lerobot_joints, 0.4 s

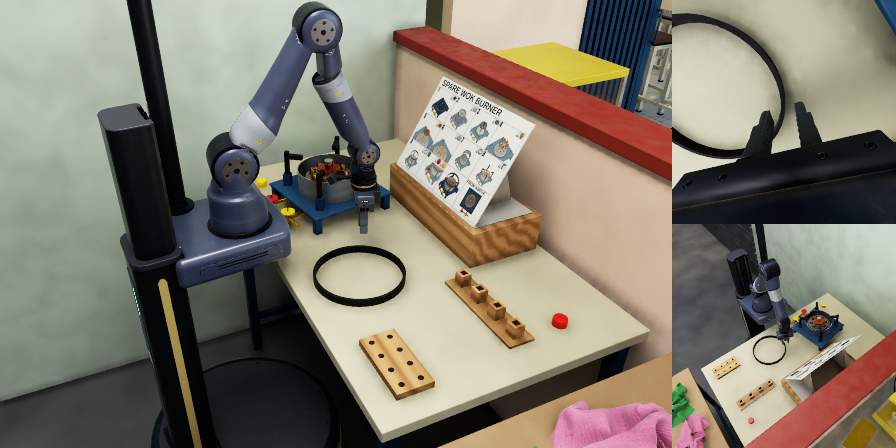R joints 10 42 114 -1 25 15, 386 -58 86, -1 0 -100, 42 91 -1, 29. Torso joints 583. Base. Camera -318 -1274 965, 39 76 -53, 88 -47 -2
{"j1.pos": 10.0, "j2.pos": 42.1, "j3.pos": 113.6, "j4.pos": -0.6, "j5.pos": 24.7, "j6.pos": 15.3, "grip.pos": 26, "t1.pos": 582.8, "forward.pos": 0.0, "left.pos": 0.0, "turn_left.pos": 0.0}

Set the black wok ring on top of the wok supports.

{"j1.pos": 10.6, "j2.pos": 46.8, "j3.pos": 113.0, "j4.pos": -0.7, "j5.pos": 20.8, "j6.pos": 25.0, "grip.pos": 26, "t1.pos": 582.9, "forward.pos": 0.0, "left.pos": 0.0, "turn_left.pos": 0.0}
